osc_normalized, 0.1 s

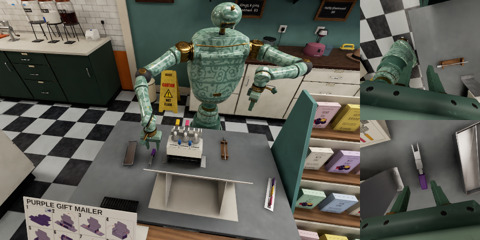R 491 -469 75, 0 1 -100, -24 -97 -1, 48. L 380 138 237, -1 -1 -100, 78 -63 0, 33. Base. Camera 1161 -394 858, -75 9 -66, 12 99 1

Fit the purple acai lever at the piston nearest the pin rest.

[-0.004, -0.009, -0.040, 0.000, 0.000, 0.000, 0.12, 0.000, 0.000, 0.000, 0.000, 0.000, 0.000, 0.40, 0.000, 0.000, 0.000]
